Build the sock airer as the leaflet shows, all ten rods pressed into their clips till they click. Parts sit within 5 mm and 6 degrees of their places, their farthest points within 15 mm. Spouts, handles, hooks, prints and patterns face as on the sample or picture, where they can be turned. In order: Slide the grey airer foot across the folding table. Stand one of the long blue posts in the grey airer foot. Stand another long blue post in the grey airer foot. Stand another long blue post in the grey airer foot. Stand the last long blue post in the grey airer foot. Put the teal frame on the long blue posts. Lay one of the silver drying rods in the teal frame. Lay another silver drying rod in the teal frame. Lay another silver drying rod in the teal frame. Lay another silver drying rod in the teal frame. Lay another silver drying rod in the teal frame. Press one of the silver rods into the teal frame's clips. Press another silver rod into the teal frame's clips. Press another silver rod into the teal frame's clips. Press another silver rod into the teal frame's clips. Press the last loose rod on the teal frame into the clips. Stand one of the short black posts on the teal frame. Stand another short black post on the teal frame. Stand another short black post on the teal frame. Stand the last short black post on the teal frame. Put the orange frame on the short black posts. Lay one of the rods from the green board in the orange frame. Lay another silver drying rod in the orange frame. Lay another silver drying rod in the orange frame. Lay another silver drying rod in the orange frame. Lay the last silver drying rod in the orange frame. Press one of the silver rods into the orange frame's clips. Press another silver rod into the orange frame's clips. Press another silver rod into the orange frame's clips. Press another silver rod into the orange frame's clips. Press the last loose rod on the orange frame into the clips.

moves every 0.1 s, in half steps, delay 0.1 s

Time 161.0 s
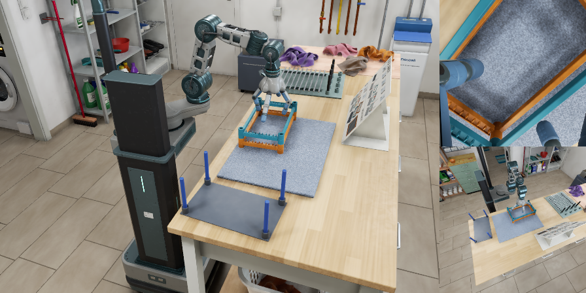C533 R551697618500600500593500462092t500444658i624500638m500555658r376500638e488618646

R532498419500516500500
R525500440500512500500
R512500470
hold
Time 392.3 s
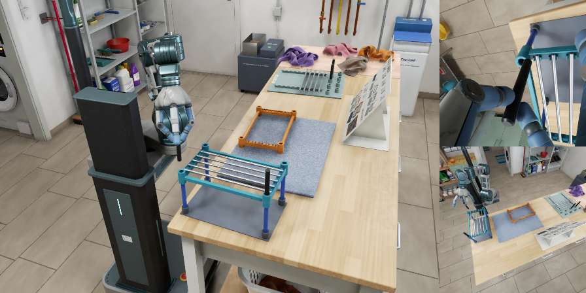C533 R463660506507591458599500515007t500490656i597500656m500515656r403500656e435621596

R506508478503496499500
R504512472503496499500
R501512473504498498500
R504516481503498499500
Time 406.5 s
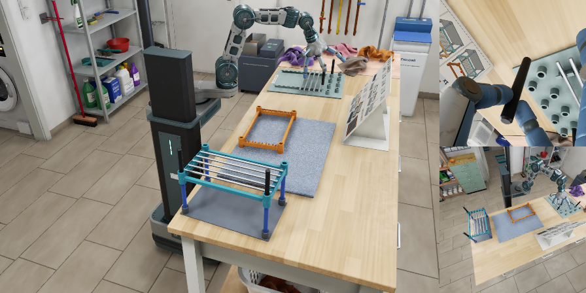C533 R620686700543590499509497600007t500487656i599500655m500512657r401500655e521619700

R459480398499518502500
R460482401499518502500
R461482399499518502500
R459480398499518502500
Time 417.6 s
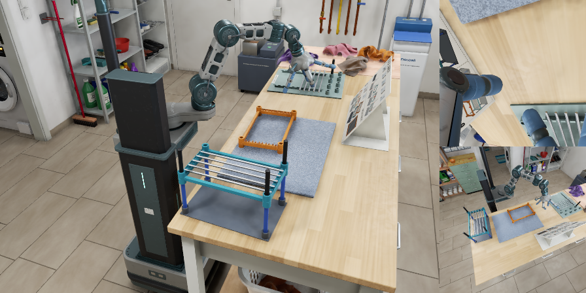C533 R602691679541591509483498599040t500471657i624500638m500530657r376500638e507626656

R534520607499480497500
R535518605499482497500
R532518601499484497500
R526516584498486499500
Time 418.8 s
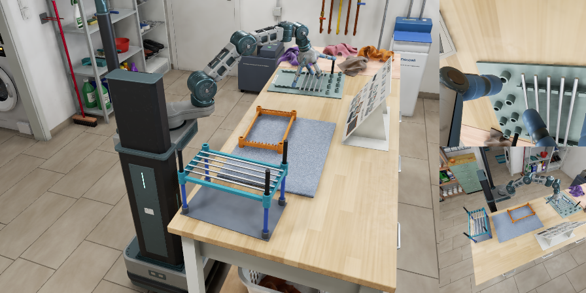C533 R613697712540590515464500593040t500471657i624500638m500530657r376500638e521642674

B521500498
B532500496
B542500494
B551500493
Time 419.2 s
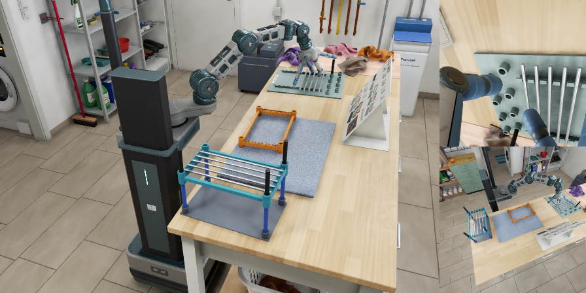C533 R617697721540590515465500594040t500471657i624500638m500530657r376500638e526641686

B557499492
B562499492
B565499493
B566500494
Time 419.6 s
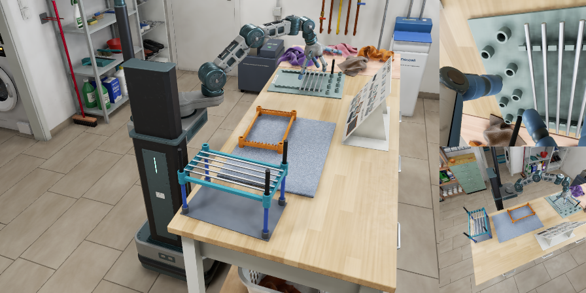C533 R629697740540590514467500594040t500471657i624500638m500530657r376500638e537641708

B565500494
B562500493
B557499492
B550499493
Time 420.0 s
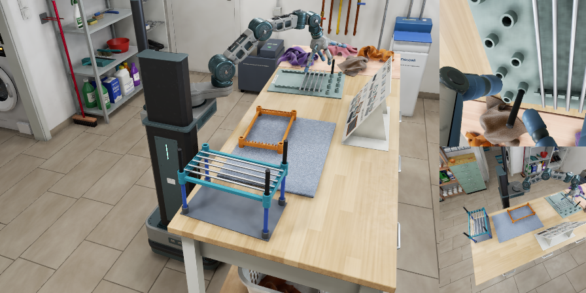C533 R641698763540590513469500595040t500471657i624500638m500530657r376500638e548642731

B542500496
B533500499
B522500499
B510500499
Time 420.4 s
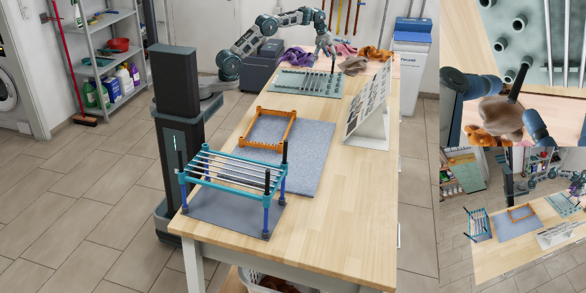C533 R648698776541591513470500595040t500471657i624500638m500530657r376500638e554642744

hold
hold
hold
hold
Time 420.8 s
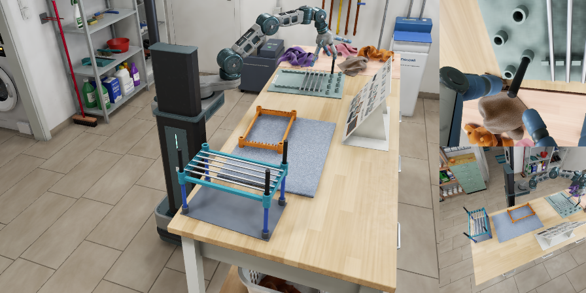C533 R649697777541590513470500595040t500471657i624500638m500530657r376500638e554641745

hold
R505514503t500501500m500498500
R512530507t500504500m500496500
R516540512m500496500
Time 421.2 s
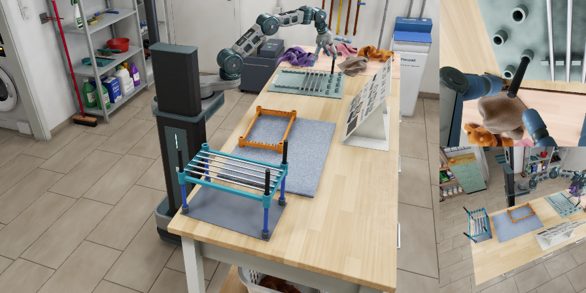C533 R650699777541591513470500595039t500471657i624500638m500529657r376500638e556643745

R516540509t500504500m500496500
R510536506500498500500t500504500m500496500
R508528502t500504500m500496500
R503516502t500504500m500496500
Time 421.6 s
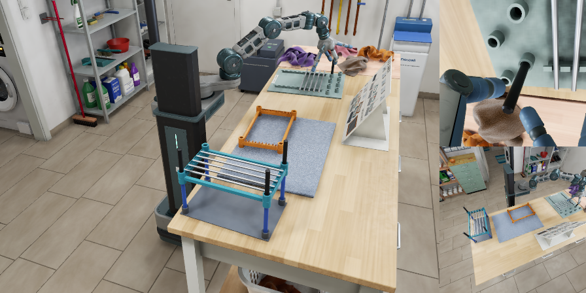C533 R652707779540591513469500595028t500477657i624500638m500524657r376500638e558648746

Rt500504500m500496500
Rt500504500m500496500
Rt500504500m500496500
Rt500504500m500496500
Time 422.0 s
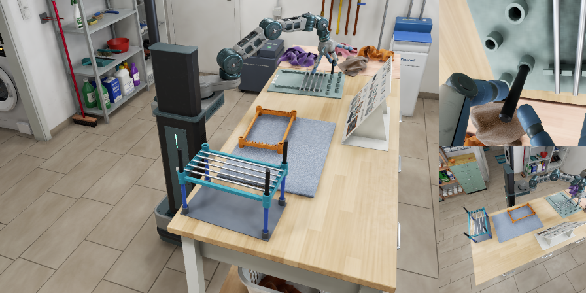C533 R653709779540591513469500595019t500482657i624500638m500519657r376500638e558648747

Rt500504500m500496500
Rt500504500m500495500
Rt500504500m500495500
Rt500505497m500492495
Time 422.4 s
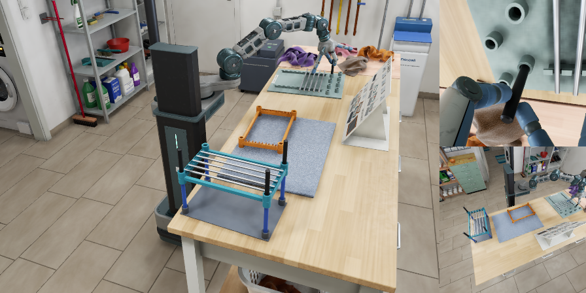C533 R653709779540591513469500595011t500486658i624500638m500516658r376500638e558648747

Rt500515490i497500503m500476484r503500503
Rt500524483i493500506m500463471r506500505
R500490500t500525482i493500506m500462469r507500506
R500472500i493500505r507500505
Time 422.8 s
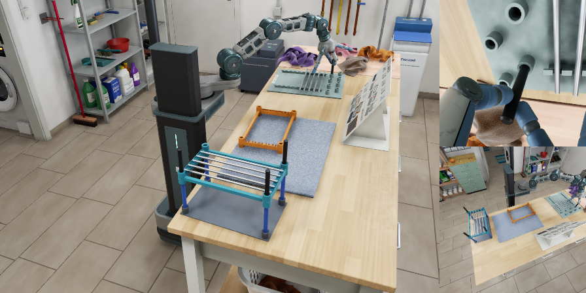C533 R653709779540591513469500595007t500488656i620500642m500514656r380500642e558648747

R498458496500502500500t500524484i493500505r507500505
R492450491502506501500i493500505r507500505
R478452474502512501500i493500505r507500505
R459458451503518502500i493500505r507500505
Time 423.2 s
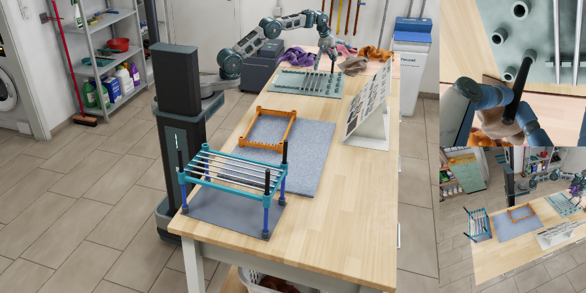C533 R652700778541591513472499596007t500488655i612500648m500514656r388500648e556644746

R440466431503522502500i493500504r507500504
R429472418505526503500i494500504r506500504
R426478416505528503500
R424480415505528503500i496500502r504500502
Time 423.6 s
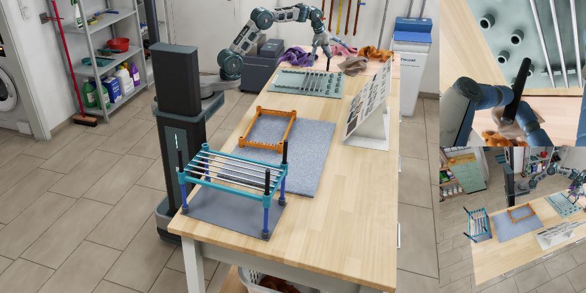C533 R639693763542590509489496599007t500488655i604500653m500514656r396500653e540627736

R424480415502528504500i500500499m500462469r501500500e426456448
R425478414502528504500
R428480413502528504500i498500501r501500500
R427480415502528504500i495500503r503500501
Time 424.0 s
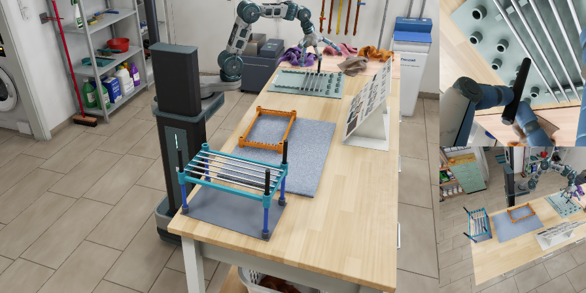C533 R623689746543590503509492599007t500488655i603500653m500514656r398500654e523619726

R426478416502530504500r504500502
R425478414502530504500
R425480414501528503500
R427480415502528501500
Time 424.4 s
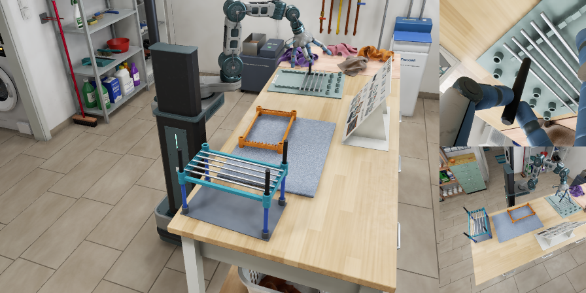C533 R606684728542591496530490595007t500488655i598500656m500514656r402500656e506616719

R427478415501530503500
R427478415501530503500
R427478415499530502500
R427478415499530502500
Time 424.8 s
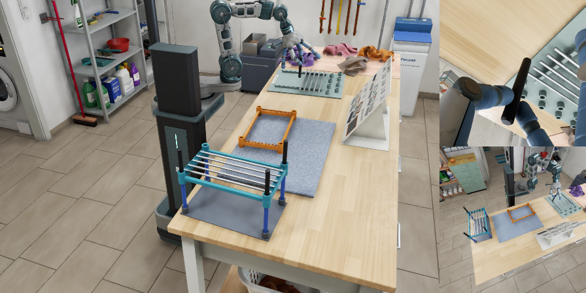C533 R590680711541591489549489587007t500488655i598500656m500514656r402500656e490618716

R427478415499530502500e446516490
R428478413498530503500
R428478413498530503500
R428478415498530503500
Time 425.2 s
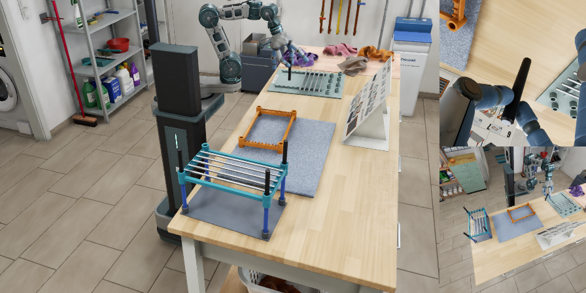C533 R574675693537591480566490574007t500488655i598500656m500514656r402500656e479622715

R428478415498530503500
R427478415498530503500
R427476415495530504500
R429476414495532504500
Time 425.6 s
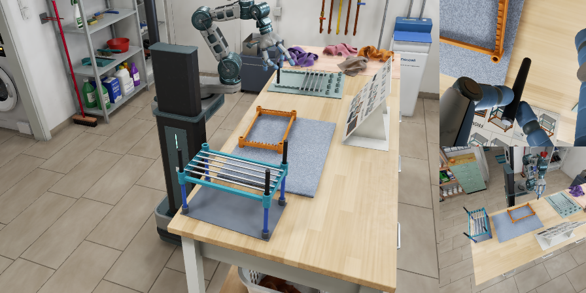C533 R558671675531591472580491559007t500488655i598500656m500514656r402500656e474625719

R429478414495532504500
R428480413497532505500
R428478413497532505500
R430478412496530507500
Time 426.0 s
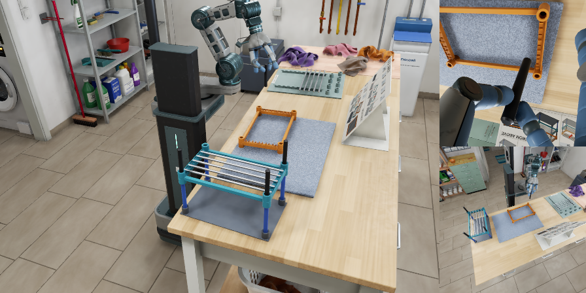C533 R542666658521591464592494540007t500488655i598500656m500514656r402500656e477624723

R430478412496530507500e539484492
R431478415497530505500e540484482
R439480426498528503500e537486480
R450486442498522503500
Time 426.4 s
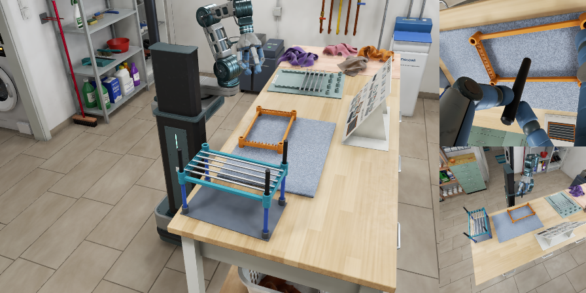C533 R526662640510591460598498519007t500488655i598500656m500514656r402500656e485621720

R469490462498514503500
Rt500523485i501500499m500461468r501500500
hold
hold
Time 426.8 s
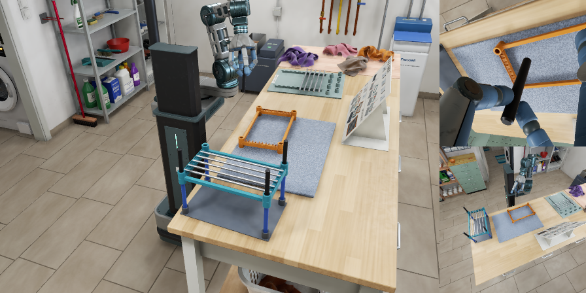C533 R521660634505591459599499511007t500488655i598500656m500514656r403500656e487620718

R500500500i499500500
hold
B495500500
R500500500 B485500501
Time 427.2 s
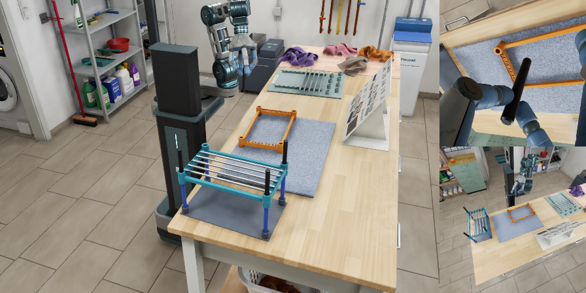C533 R521660634505591458599500511007t500488655i597500656m500514656r403500656e487620718

B473500503
B463500504
B455500506
B448500507
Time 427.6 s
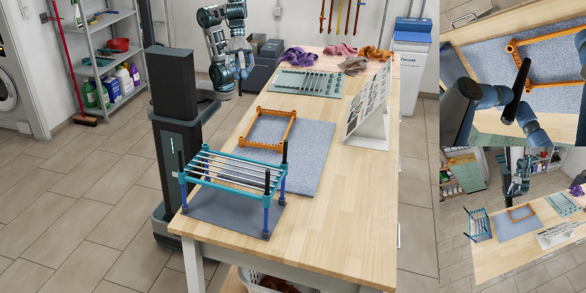C533 R515660620505591458599500512007t500488655i597500656m500514656r403500656e481620704

B442499507
B437499507
B434499506
B433500506
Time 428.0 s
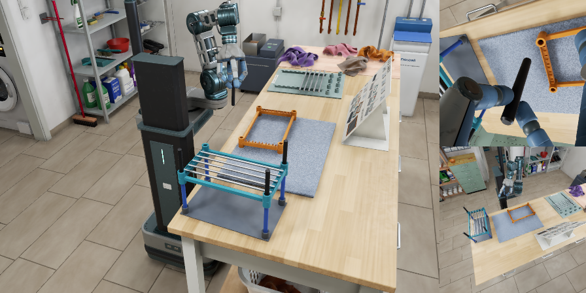C533 R506660597506591458599500514007t500488655i597500656m500514656r403500656e470620680

B434500506
B437500507
B442499508
B448499507
